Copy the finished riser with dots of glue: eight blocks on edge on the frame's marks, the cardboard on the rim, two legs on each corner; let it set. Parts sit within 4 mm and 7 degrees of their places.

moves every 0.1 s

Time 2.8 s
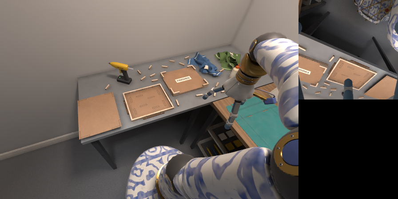C551 R573610329500600500406500467142t500418647i571541647m429541647e541534256 E481551

hold
E509506
E529521
E549535
E554538
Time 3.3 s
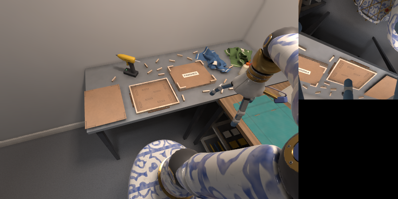C555 R581609323500600500403500476142t500418647i571541647m429541647e543532253 E487555

E539528
hold
hold
hold
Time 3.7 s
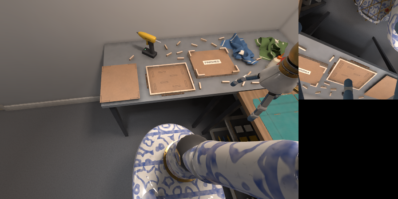C560 R593608313500600500401500489142t500418647i571541647m429541647e546531248 E494560

hold
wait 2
B501499500
B505493501
B513483501
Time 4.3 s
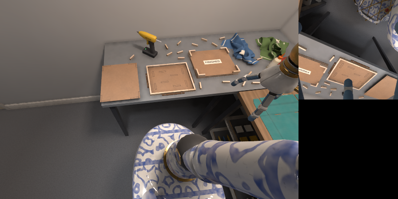C560 R593607313500600500401500489142t500418647i571541647m429541647e546531249 E494560

B522471502
B530461503
B536455504
B538452504
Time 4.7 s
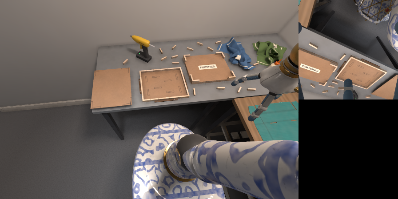C560 R593608313500600500401500489142t500418647i571541647m429541647e546531248 E494560

B538451504
B536454504
B531460503
B524469502
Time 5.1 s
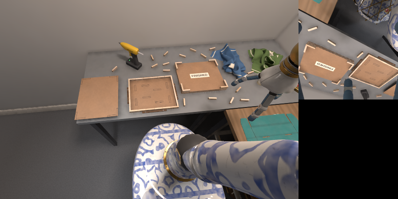C561 R593608313500600499401500489142t500418647i571541647m429541647e545531248 E494560

B515480502
B507491501
hold
hold
